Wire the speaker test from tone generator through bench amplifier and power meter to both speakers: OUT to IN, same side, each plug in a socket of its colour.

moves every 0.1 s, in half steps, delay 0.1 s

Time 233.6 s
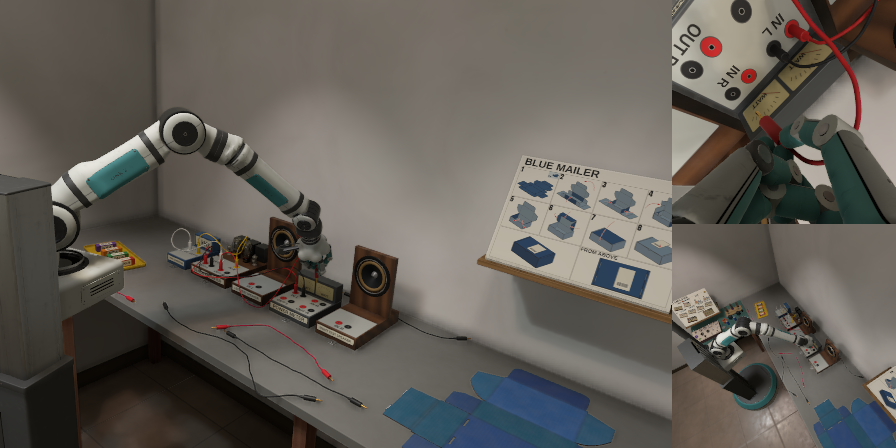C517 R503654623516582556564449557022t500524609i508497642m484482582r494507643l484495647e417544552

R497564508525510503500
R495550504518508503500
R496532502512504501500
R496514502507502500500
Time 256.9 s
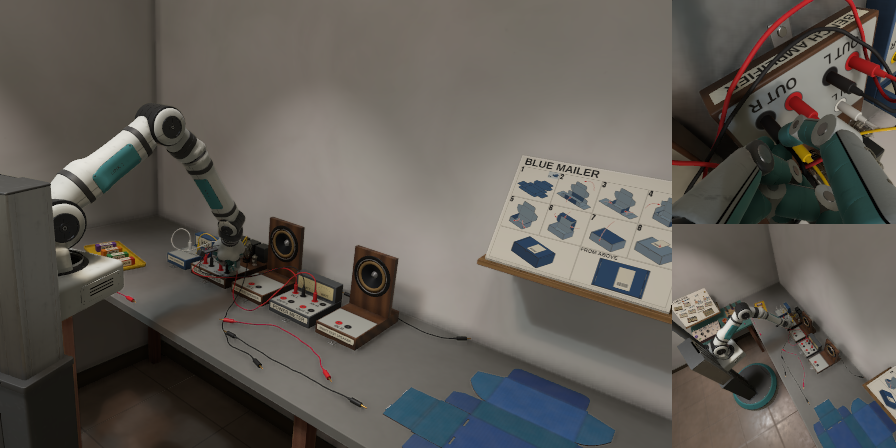C517 R424676667485581556539453579021t500524609i508495643m484482582r493505643l484495647e395546580

hold
hold
Ri506498501r496505501
hold
hold
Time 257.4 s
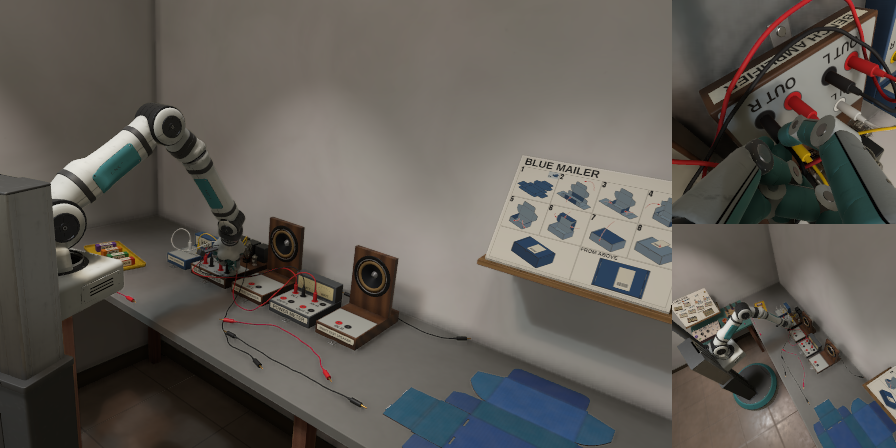C517 R424675667485581556539453579022t500524610i509495644m484481581r492506643l484495647e395546580

Ri506498500r496505500
Ri505499502r497505502
Rr499504502
R500498497i501501501
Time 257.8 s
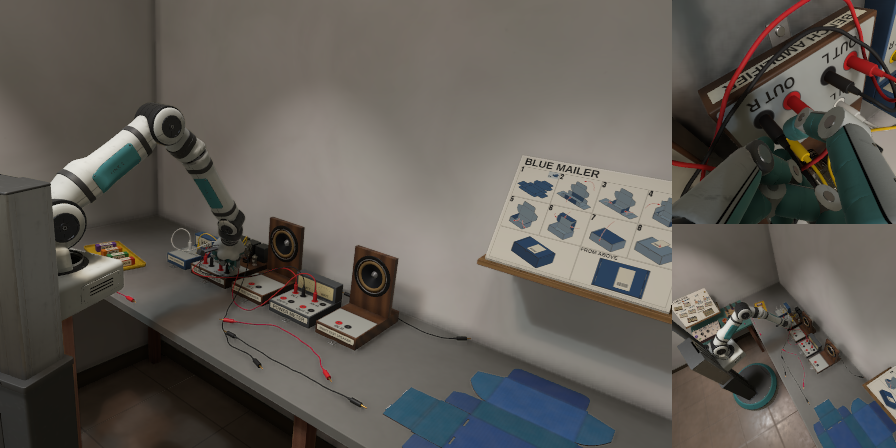C517 R424675667485581556539453579027t500524609i516493645m484482582r489512644l484495647e395546580

Ri500501500r500501501
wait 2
R501494491
R502488480i499501501r501500501
R502480462497500500500
